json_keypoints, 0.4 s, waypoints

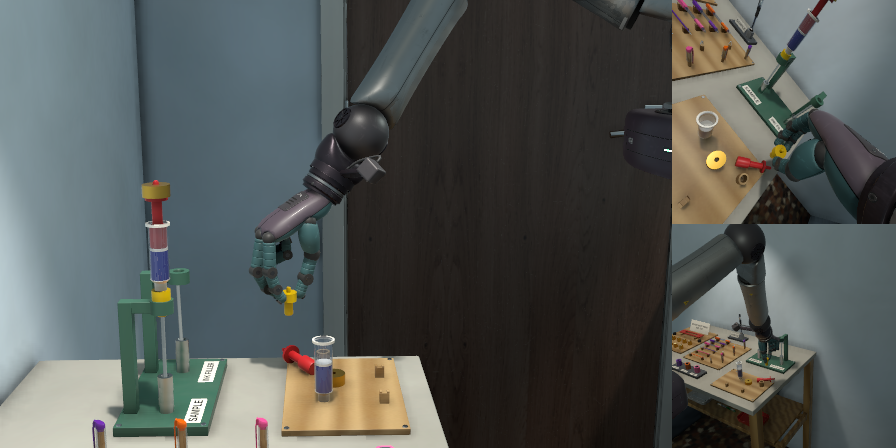R 642 -1 119, 0 0 -100, 97 26 0, 14, tips 15 31 125, 25 60 126, 6 60 125, -10 41 58, -21 40 52. Base. Camera 700 1121 446, -11 -97 -21, -99 11 -1
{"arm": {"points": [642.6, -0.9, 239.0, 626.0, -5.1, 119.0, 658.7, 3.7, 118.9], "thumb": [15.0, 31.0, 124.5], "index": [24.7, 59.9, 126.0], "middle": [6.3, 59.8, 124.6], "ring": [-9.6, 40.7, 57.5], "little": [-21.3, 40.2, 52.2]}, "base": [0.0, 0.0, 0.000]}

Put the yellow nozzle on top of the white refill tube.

{"arm": {"points": [743.1, 2.6, 304.2, 733.7, 0.2, 184.2, 753.0, 5.4, 184.3], "thumb": [17.0, 49.2, 118.5], "index": [21.9, 48.9, 122.1], "middle": [5.3, 52.8, 121.6], "ring": [-10.6, 41.7, 56.5], "little": [-21.5, 41.8, 50.7]}, "base": [-0.2, -0.1, 0.000]}
